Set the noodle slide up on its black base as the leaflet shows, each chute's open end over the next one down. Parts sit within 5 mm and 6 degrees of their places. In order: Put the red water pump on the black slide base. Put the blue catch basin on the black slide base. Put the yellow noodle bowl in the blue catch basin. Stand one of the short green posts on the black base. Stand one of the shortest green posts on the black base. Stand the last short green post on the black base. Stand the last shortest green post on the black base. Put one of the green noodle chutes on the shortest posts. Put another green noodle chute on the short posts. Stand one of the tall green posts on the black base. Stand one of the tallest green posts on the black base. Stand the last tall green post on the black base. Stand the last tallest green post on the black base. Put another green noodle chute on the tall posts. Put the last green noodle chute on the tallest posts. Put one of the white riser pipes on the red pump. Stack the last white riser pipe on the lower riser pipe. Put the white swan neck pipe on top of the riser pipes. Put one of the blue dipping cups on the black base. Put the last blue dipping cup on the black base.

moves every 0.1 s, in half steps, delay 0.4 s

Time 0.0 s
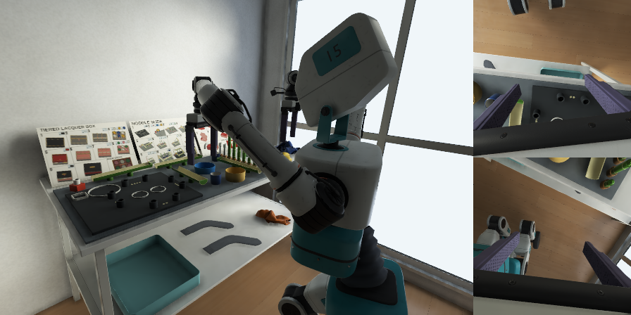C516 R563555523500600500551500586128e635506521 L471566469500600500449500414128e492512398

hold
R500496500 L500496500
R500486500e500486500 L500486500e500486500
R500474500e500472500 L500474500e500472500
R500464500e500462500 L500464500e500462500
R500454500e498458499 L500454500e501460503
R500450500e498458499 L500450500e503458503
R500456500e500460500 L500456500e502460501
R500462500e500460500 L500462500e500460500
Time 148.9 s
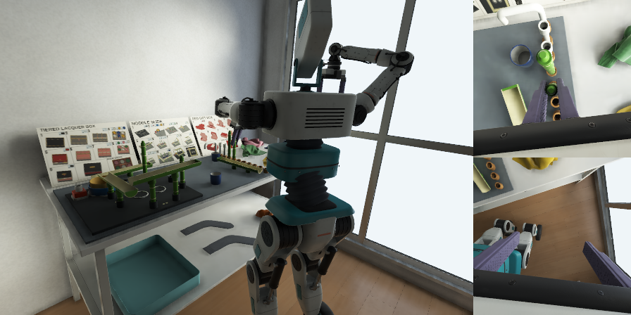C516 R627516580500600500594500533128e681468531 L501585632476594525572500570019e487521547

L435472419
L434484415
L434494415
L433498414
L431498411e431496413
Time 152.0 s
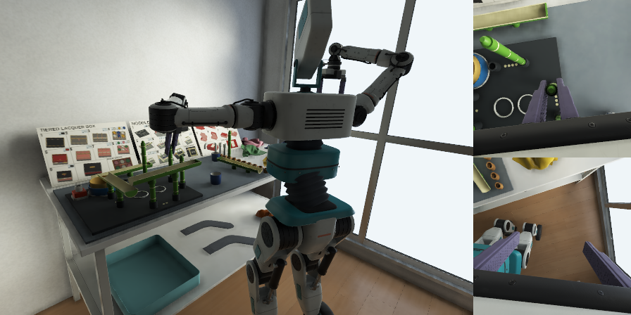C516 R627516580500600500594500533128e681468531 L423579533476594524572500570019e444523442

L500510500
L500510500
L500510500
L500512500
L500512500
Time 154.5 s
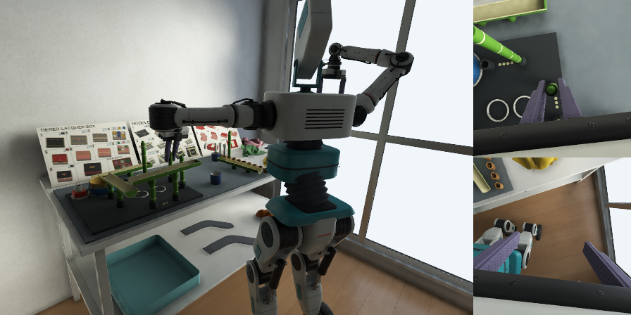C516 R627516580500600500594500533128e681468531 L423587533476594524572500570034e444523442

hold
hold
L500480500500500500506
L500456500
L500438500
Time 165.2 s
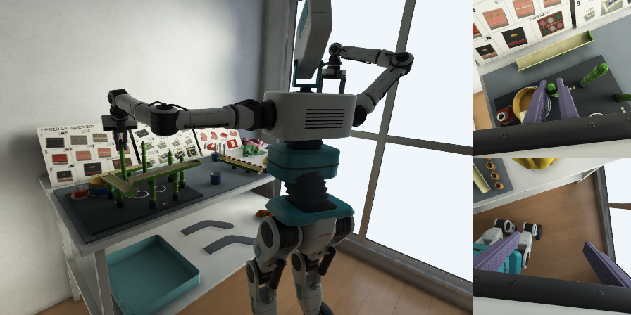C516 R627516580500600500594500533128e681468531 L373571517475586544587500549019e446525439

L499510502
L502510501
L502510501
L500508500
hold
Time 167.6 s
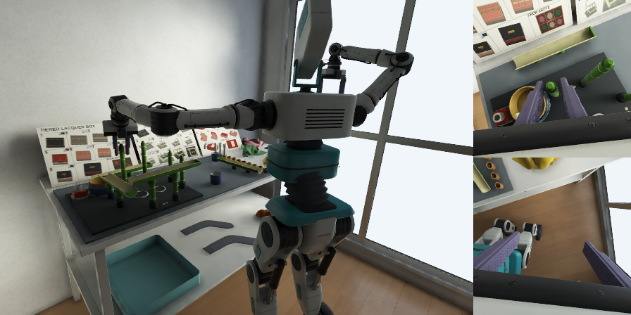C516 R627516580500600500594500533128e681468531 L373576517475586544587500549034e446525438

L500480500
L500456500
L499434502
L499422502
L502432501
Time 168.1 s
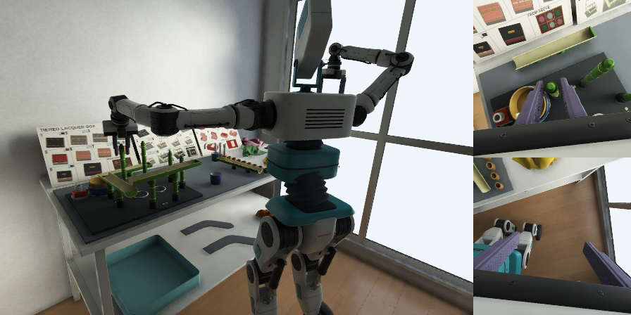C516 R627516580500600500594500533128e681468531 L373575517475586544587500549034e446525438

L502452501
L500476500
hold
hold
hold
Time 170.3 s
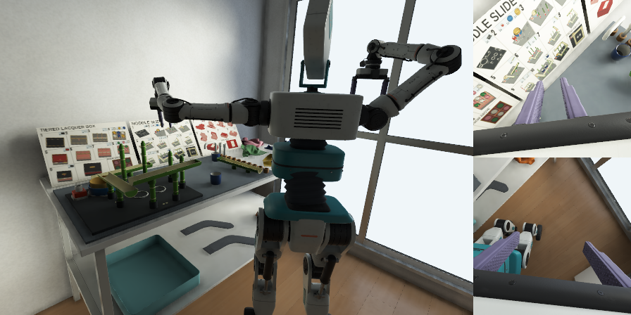C516 R663516549500600500600500490128e692469485 L407556600496586550600500507034e439523498

L497500497 B500500482
R499500502
L496500499
hold
hold
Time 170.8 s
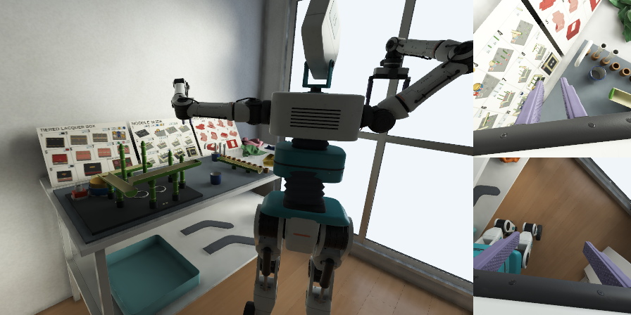C516 R674516533500600500596500473128e690469463 L430556627504586550600500491034e444523524

R500500500
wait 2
L491488490496502500540
L482480476490506503500
L466494459483510504500
L451514444476512506500
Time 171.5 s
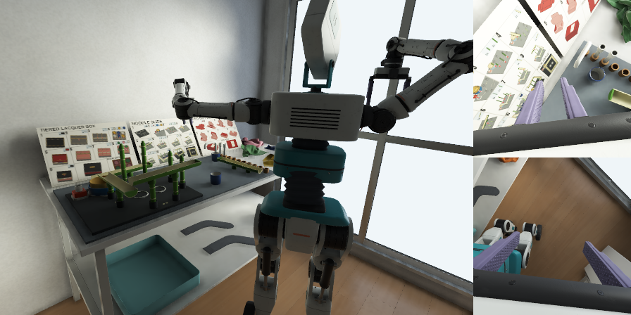C516 R674516533500600500596500473128e690468462 L429556627505586550600500490034e445523525

L442528435471514508500
L437534430470516512500
L438532429472516513500
L436532428472516513500
L435534430471516514500
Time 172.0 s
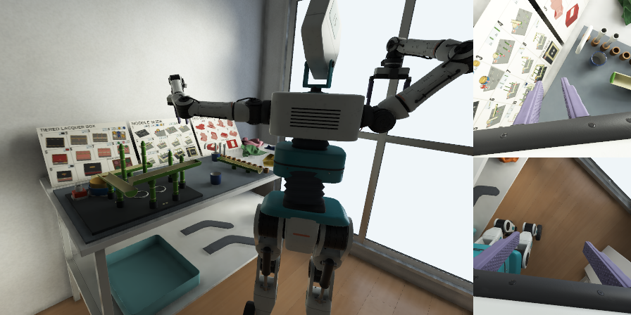C516 R674516533500600500596500473128e690468462 L422555618505592539599501483048e445522528

L435534430471516514500
L433536429472514517500
L433536429474514518500
L433536429474516518500
L432538431474516518500
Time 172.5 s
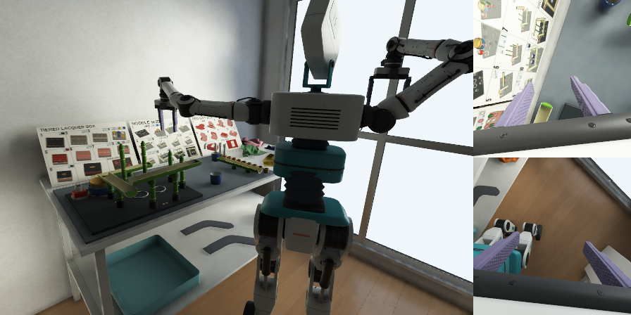C516 R674516533500600500596500473128e690468462 L402565597497600509594506465074e447521533

L432540431473516520500
L432540433475516520500
L432540433478516519500
Re500500500 L432542433479516520500e495508474
L431544435479516522500
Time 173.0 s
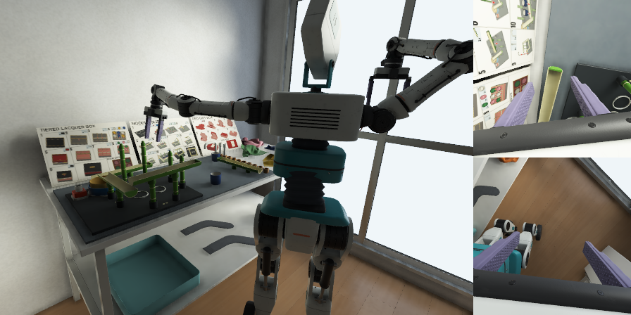C516 R674516533500600500596500473128e690468462 L384575577481597485586509450074e446522531

L432546437481514522500
L438548439481514522500
L446550447484514519500
L462546466490510513500
L481536484495504507500
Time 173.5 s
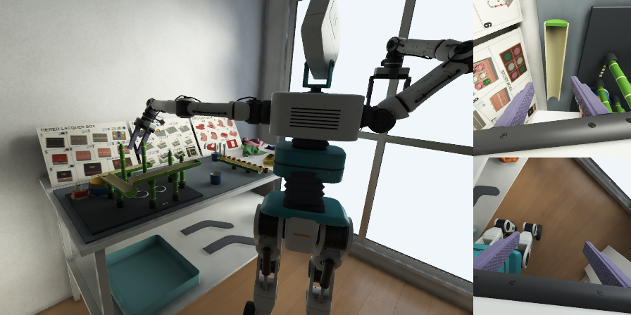C516 R674516533500600500596500473128e690468462 L364588558459586469575513435074e445523525

L493520495
hold
hold
hold
L500524500
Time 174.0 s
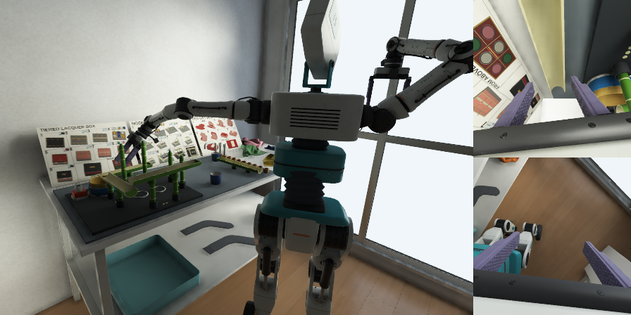C516 R674516533500600500596500473128e690468462 L353600548445576464567514427074e445524526

L500546500
L499548502
L499540502
L500524500
hold
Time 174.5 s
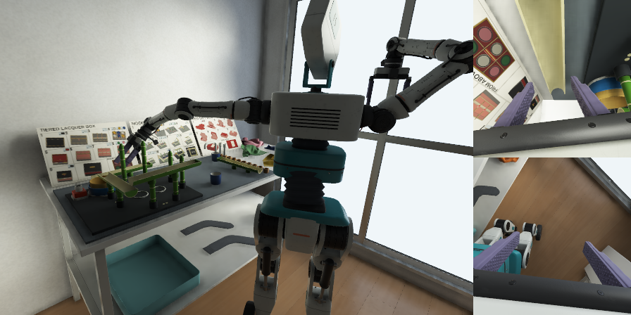C516 R674516533500600500596500473128e690468462 L353603548445576465567514427074e446525530

hold
hold
L502500501498500499467
hold
L500500500500500500500
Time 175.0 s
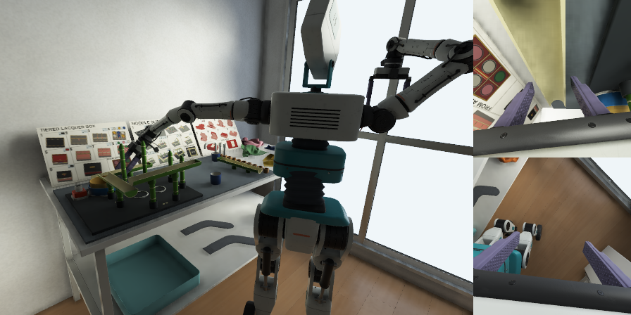C516 R674516533500600500596500473128e690468462 L353611548445576465567514427074e447527535

hold
hold
hold
hold
hold
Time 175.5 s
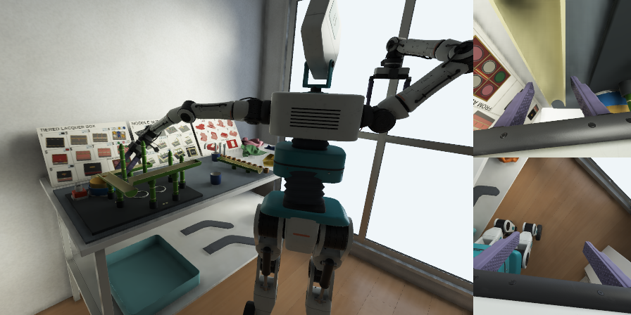C516 R674516533500600500596500473128e690468462 L353610548445576464567514427074e447528535

L500500500500500500493
L500500500500500500504
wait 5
L501476496
L504450491500498500500
L508426473500492500500
L511410459500486500500
L515402450500482500500
L516402446500480500500
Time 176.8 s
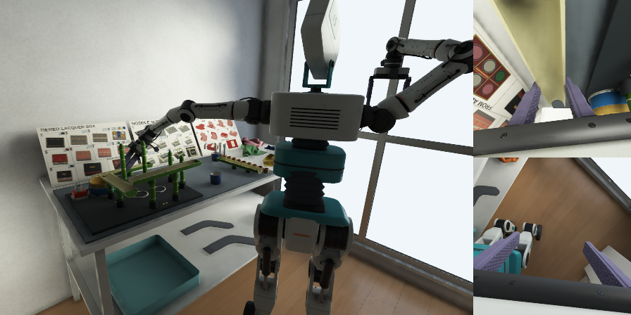C516 R673516533500600500596500473128e690468462 L353609548445576464567514427047e447526532

L519404445499480502500
L520406448497480501500
L523404451498480499500
L526406450498478499500
L532416446498474499500
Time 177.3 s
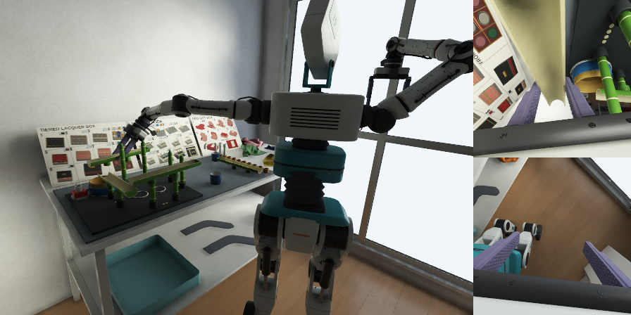C516 R674516533500600500596500473128e690468462 L357584537451576458576514436047e443519514

L537432444500470500500
L544456442500468500500
L550478442498464499500e509474478
L554490448498462499500e512466481
L559496458500462500500e510466485
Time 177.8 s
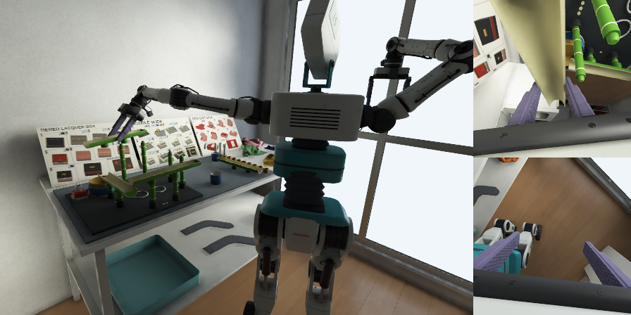C516 R674516533500600500596500473128e690468462 L365556521462576448589514456047e445509503

L562502468500462500500e511470487
L563508475501462498500e511470494
L566512485501462498500e511470498
L569512493500462500500e511470500
L572512502500464500500e509472504
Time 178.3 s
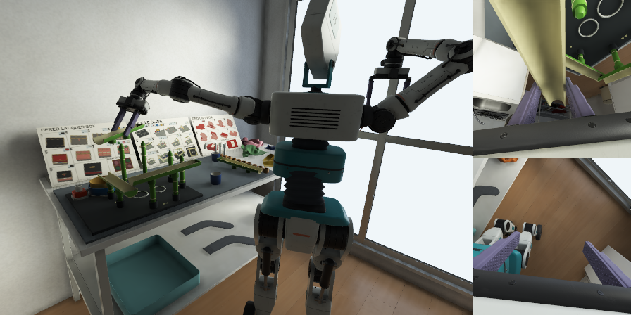C516 R674516533500600500596500473128e690468462 L378551508479576438598515486047e447503498

L576512510501462498500e510472508
L577514521500462500500e510472513
L579514528500462500500e511470517
L582516538501462498500e514466525
L583518547503462499500e517462532
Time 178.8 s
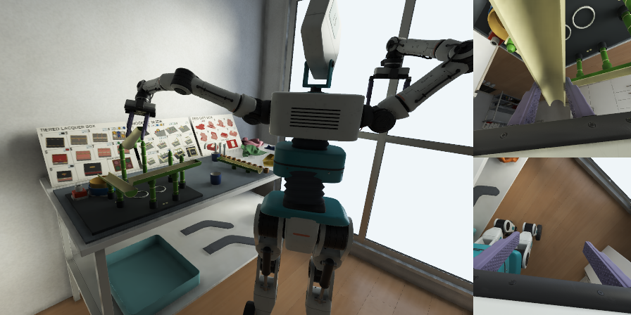C516 R674516533500600500596500473128e690468462 L397555504502576435597515521047e450494498

L584520554502464501500e519462540
L581524557500466500500e514472536
L558530544500476500500e502494522
L532534528503486499500e494508510
L514522514503494499500
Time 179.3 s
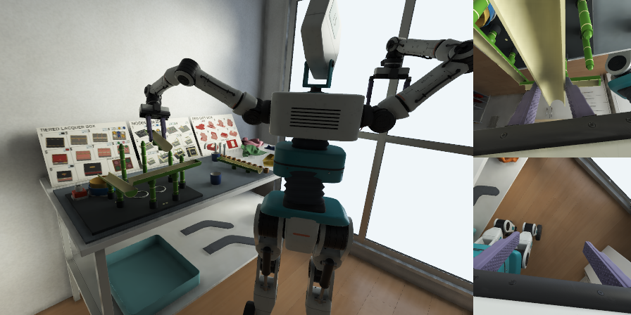C516 R673516533500600500596500473128e690468462 L422560514527576441581515557047e455483506

L503506503
hold
hold
hold
hold
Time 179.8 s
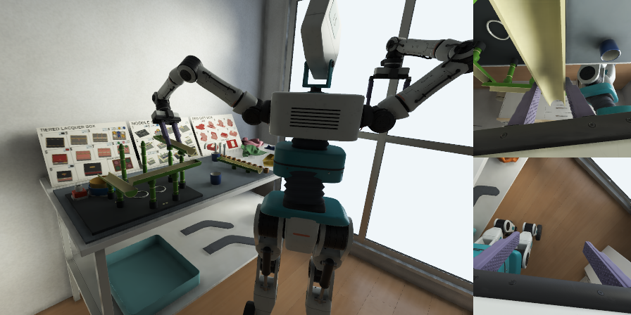C516 R673516533500600500596500473128e690468462 L433566522537576446570515569047e455483509

L500500500
L500504500
L500506500
L500508500
L500510500
L500512500
L500512500
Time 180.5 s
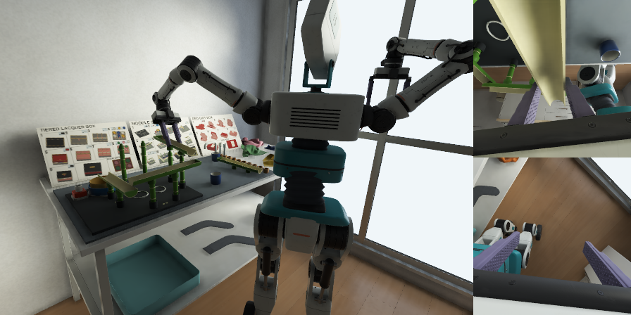C516 R674516533500600500596500473128e690468462 L433567522537576446571515569047e454483509

L500510500
L500510500
hold
hold
hold
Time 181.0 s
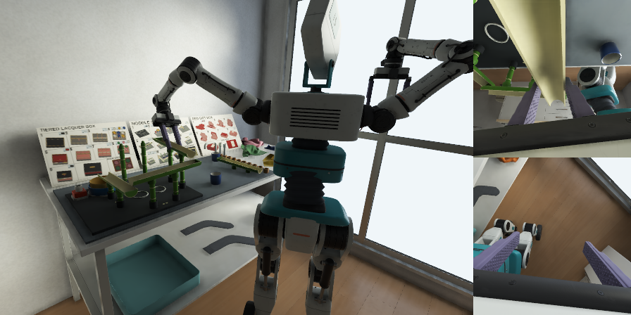C516 R674516533500600500596500473128e690468462 L433570522537576446571515569047e454484510

L500504500500500500515
hold
hold
hold
hold
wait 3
